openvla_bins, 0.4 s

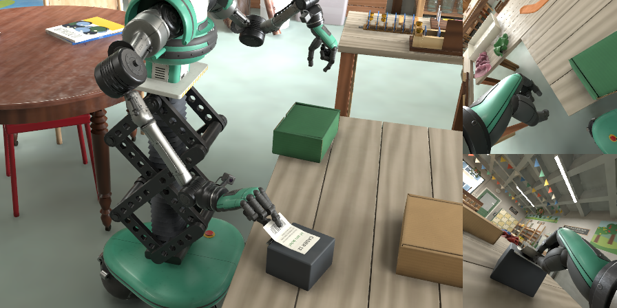R 99 159 1419, 68 71 -18, 46 -61 -65, 0, tips 16 41 124, 20 51 126, 6 44 69, -10 40 61, -21 40 56. L 293 -297 2104, -24 82 52, -93 -34 11, 21, tips 15 -21 124, 15 -72 126, 6 -43 74, -10 -40 66, -21 -39 59. Base. Camera 1710, 3 -88 -48

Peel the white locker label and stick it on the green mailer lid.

131 121 122 128 128 128 0 128 128 128 128 128 128 128 128 124 128 129 125 127 129 125 128 128 128 128 128 128 56 128 128 128 128 128 128 128 128 128 128 128 128 128 128 128 128 128 128
